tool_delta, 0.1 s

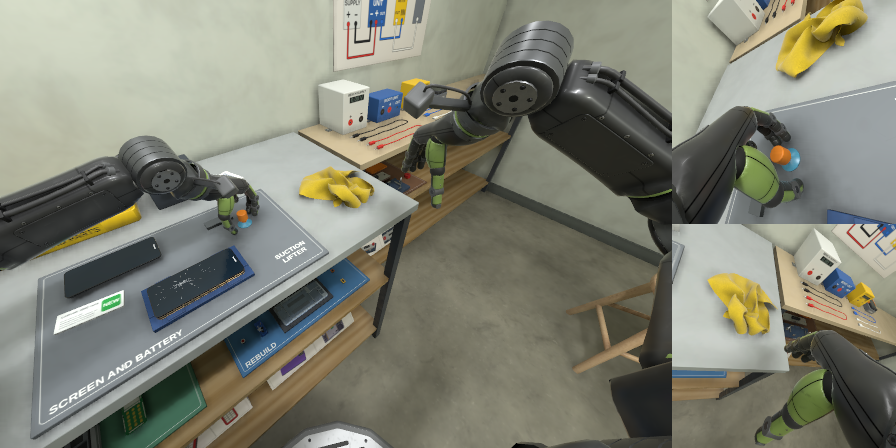R 156 253 389, 0 100 0, -19 0 98, 96, tips 15 -12 123, 21 106 124, 4 106 125, -13 107 122, -28 104 102. L -210 372 421, 1 100 3, -34 3 -94, 50, tips 15 -14 124, 24 -79 125, 6 -80 125, -10 -40 66, -21 -39 60. Base. Camera 1198, 0 68 74, 100 0 0

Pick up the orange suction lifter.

R500500500500500500500 L500500505500500500501t500500500i500500500m500500500r500500500l500500500 B500500500
